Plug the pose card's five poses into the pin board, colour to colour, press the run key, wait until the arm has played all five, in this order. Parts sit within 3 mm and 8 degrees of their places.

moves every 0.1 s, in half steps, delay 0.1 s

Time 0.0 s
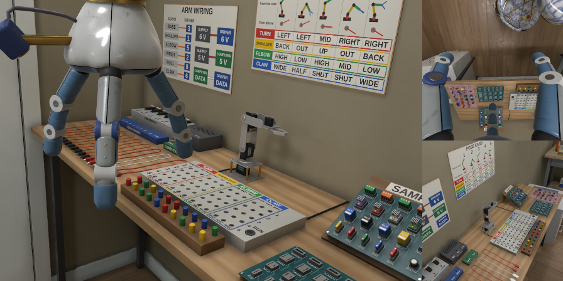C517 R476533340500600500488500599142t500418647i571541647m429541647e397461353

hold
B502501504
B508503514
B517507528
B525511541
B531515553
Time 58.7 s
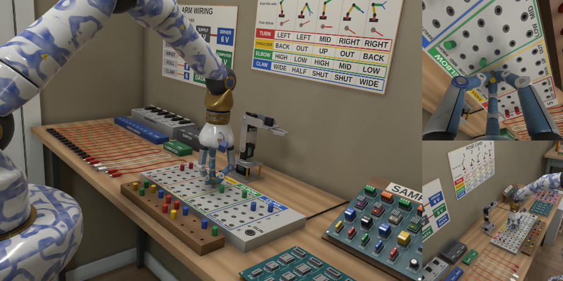C517 R507595481500600500407500537007t500488646i510506647m490506646e454487440

R500510500
R500512500
R500510500
hold
Rt500510496i486494492m512492493
Rt500511495i484493491m513491492
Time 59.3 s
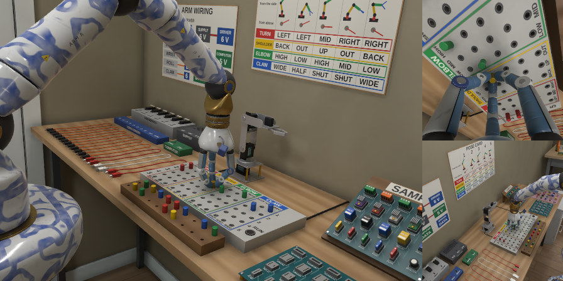C517 R507597481500600500407500537010t500487646i512506647m489506647e454487441

Rt500512494i483492490m514490491
R500502500t500505497i492496496m507495496
Rt500499500i501500500m500500501
R500500500m499501500
Rt500498500i501501500m498501500
Rt500498500i501501500
Rt500497500i503502500m497502500
R500492500t500495500i505503500m495503500
R499480498t500496500e489490500
R494470491
R487462484500498500500i501501500
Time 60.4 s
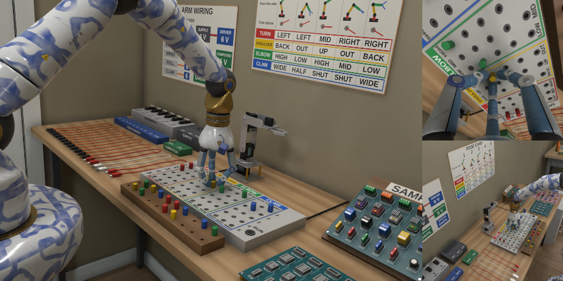C517 R507595480500600500407500537021t500481646i516509647m484509647e452485440

R473470463
R458484443
R450496432
R446498429
R446500429
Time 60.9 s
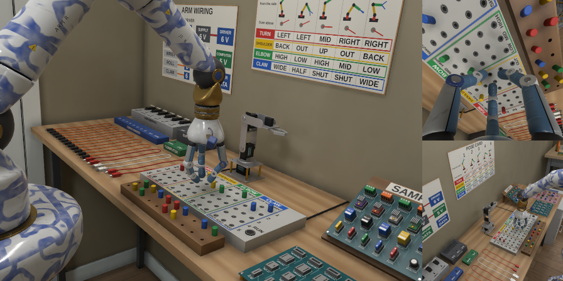C517 R496590466501600501407500536022t500481646i517510647m484510647e445474431

R446500429
R448502428
R446504429
R455512440
R468520457
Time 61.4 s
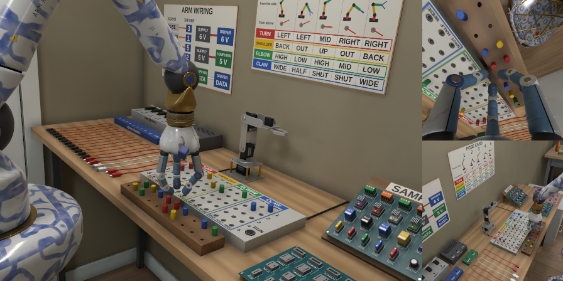C517 R483591450501600501407500536022t500481646i517510647m484510647e437467420

R482518477
hold
R499502498
hold
Ri499500500
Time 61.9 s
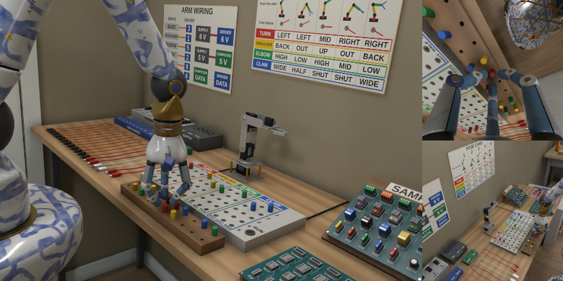C517 R480594445500600500407500536022t500481646i517510647m484510647e437467420

R500506500t500505500i495497500m504497500
R500520500
R502524499t500505500i495497500m504497500
R500516500t500505500i495497500m505497500
R500506500t500505500i495497500m505498500
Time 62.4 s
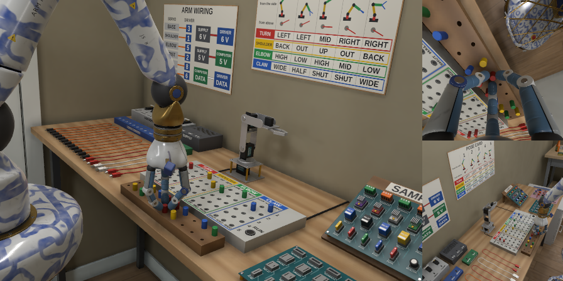C517 R480597445500600500407500536012t500486646i512507647m487507647e439468421

Rt500505500i499499500m505497500
R500502500t500503498i494496496m505497497
Rt500507495i487493492m511494492
R498494501t500512492i482489487m517491488
R500478500t500510494i485492491m514493491
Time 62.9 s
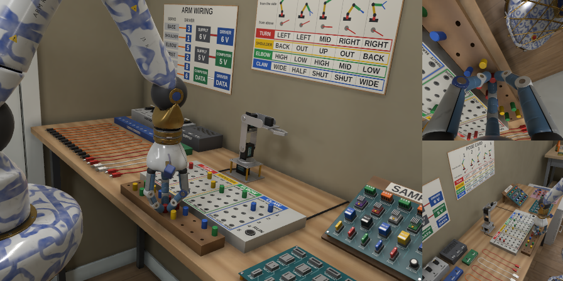C517 R480597445500600500407500536007t500489646i510506647m490506646e439468421

R500460500t500508496i488494493m511494494
R500444500
R501446514i487493493m512494493
R502462538t500509495i486492491m514493492e481496505
R504480565t500511494i484491490m515492490
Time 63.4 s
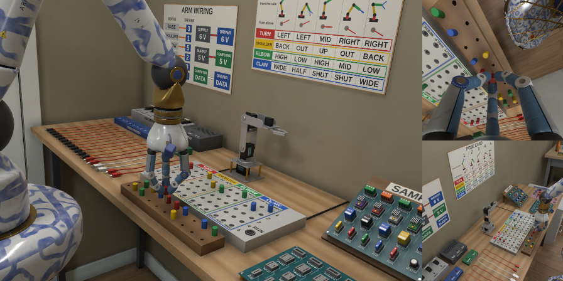C517 R480586449500600500407500536007t500489646i510506646m489505646e432465418

R506492588t500508496i488494493m511494493
R506498598m511495494
R506502603
R506502603i487493493m512494493
R506500603t500509495i486492491m514493492
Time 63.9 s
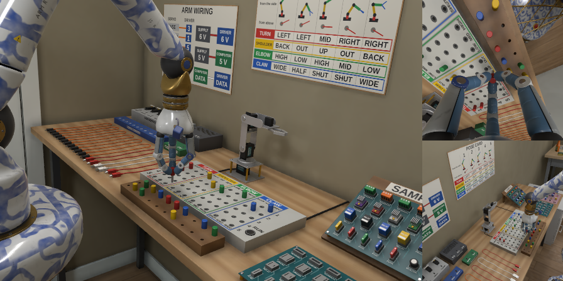C517 R482585476500600499407500536007t500489646i510506646m489506646e436471431

R506502603t500511495i484491491m515492491
R506506603t500511494i483491489m516492490
R505520584
R504538554
R502536527
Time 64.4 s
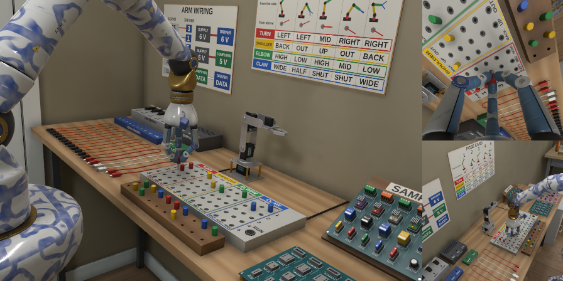C517 R484589496500600499407500536007t500489646i510506646m489506646e441481444

hold
hold
hold
hold
R500502500
hold
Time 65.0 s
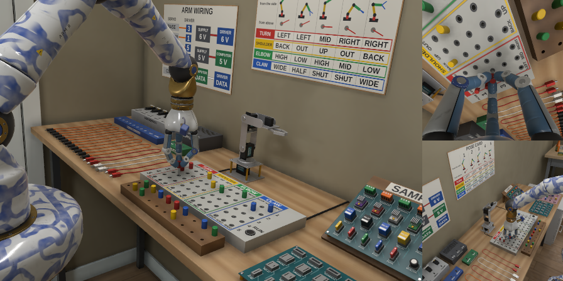C517 R484591498500600500407500536007t500489646i510506646m489506646e442483446

R500506500
R500508500
R502512499
R502512499
R500512500
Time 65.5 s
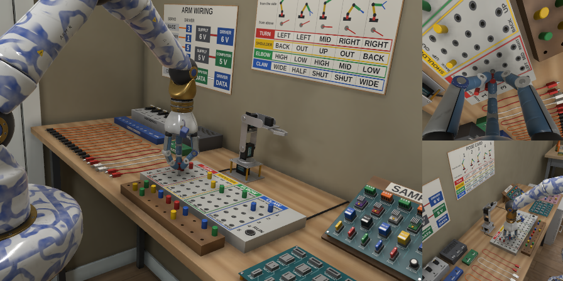C517 R484593498500600500407500536007t500489646i510506646m489506646e442484446

R500510500e495504509
R500510500
R500512500
R500512500
R500510500
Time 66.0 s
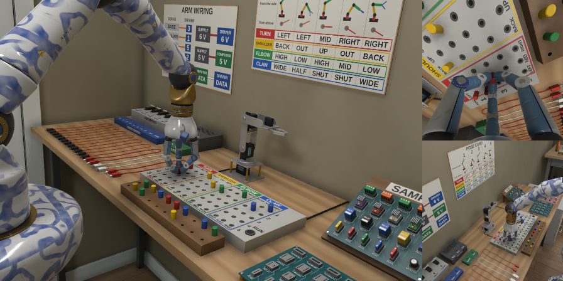C517 R484597498500600500407500536007t500489646i510506646m489506646e442485448

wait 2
Rt500507497i489495494m511495494
R500500500t500502499i497499499m503499499
Rt500499500i501500500m499500500
Rt500499500i501500500m499501500
R500500500t500498500i501501500m498501500
R502498499t500498500i502501500m498501500
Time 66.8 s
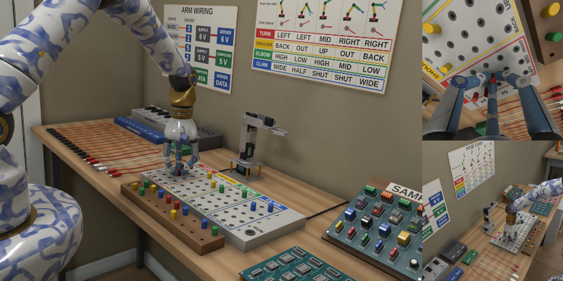C517 R484597498500600500407500536012t500487646i512507647m487507646e442485448

R500488500t500495500i505503500m496502500
R499476496m497502500
R489466489t500496500i503502500
R479464478
R461476460m499501500
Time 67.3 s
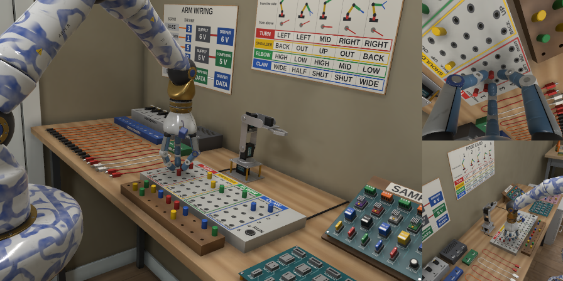C517 R482591495500600500407500536021t500482646i516509647m484509646e440481445

R445490442
R438498434t500500501
R437500432
R438504434
R441508437
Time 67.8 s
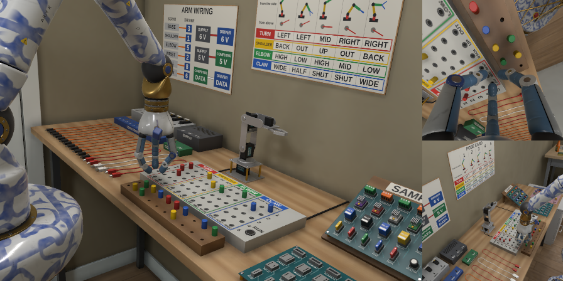C517 R466590479501600501407500536022t500481647i516509647m484509646e431470433

R453514452
R468520467
R485514484
hold
R499500498
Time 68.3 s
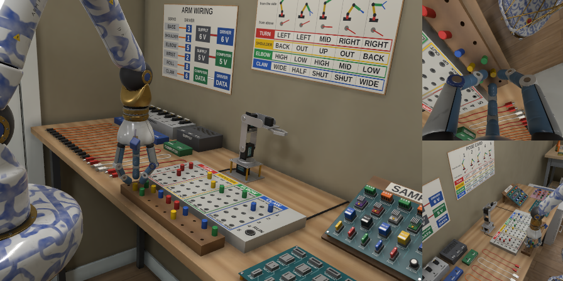C517 R459594472500600500407500536022t500481647i516509647m484509646e428468430

hold
R500502500t500504500i497499500m502499500
R500512500t500506500i495497500m504498500
R500524500t500506500
R500522500t500506500i495497500m504498500
R500512500t500506500i495497500m504498500
R499504498t500504500i497499500m504498500
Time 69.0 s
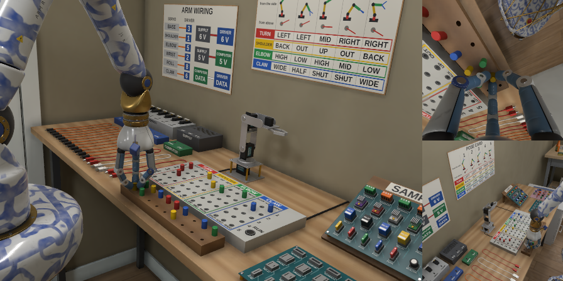C517 R459597472500600500407500536011t500488647i512507647m487507647e430470433

R500502500t500503498i496498498m503498499
Rt500508495i490494494m509495495
R500500500t500513492i484491489m514492490
R500488500t500514492i483490488m516491489
R500472500t500509496i488493493m510494494
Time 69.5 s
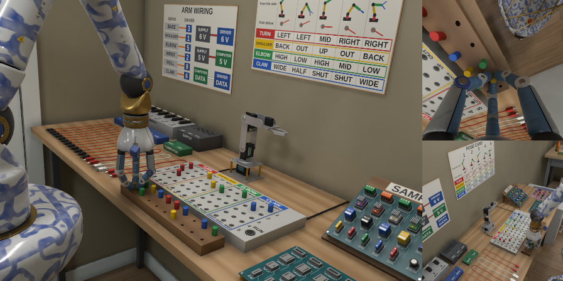C517 R459598472500600500407500536007t500490646i510506647m489506646e430469432

R498452501t500509496i488494493
R503442501
R521452505t500510495m512494494
R545468510t500511494i486492492m514493492
R569486518t500509495i488493493m512493493e523514521
